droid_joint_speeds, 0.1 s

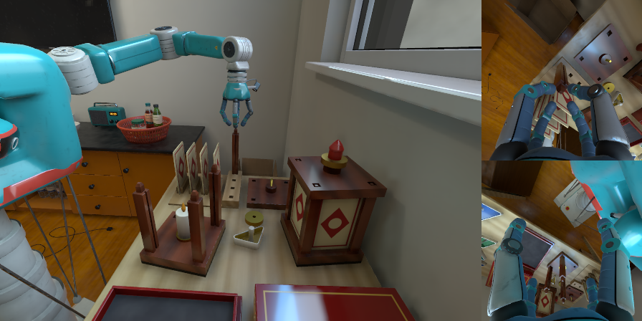R joints 109 40 -54 124 122 -98 18, 245 -66 343, 0 0 -100, -9 100 0, 126, tips 0 -73 123, 72 0 123, 0 72 123, -72 0 123. L joints 82 96 -79 97 -75 85 34, 429 502 217, 0 -1 -100, 96 28 0, 29, tips 0 21 123, 21 0 123, 0 -21 123, -21 0 123. Torso joints 377. Base. Camera 685 -179 427, -30 85 -43, 94 34 2

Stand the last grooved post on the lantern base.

[0.00, 0.00, 0.00, -0.01, 0.00, 0.00, 0.00, 0.00, 0.000, 0.000, 0.000, 0.000, 0.000, 0.000, 0.000, 0.000, 0.000, 0.000, 0.000, 0.000, -0.07, -0.08, -0.05, 0.01, -0.08, -0.05, 0.15, 0.77, 0.000, 0.000, 0.000, 0.000, 0.000, 0.000, 0.000, 0.000, 0.000, 0.000, 0.000, 0.000, 0.000, 0.000, 0.000, 0.00]
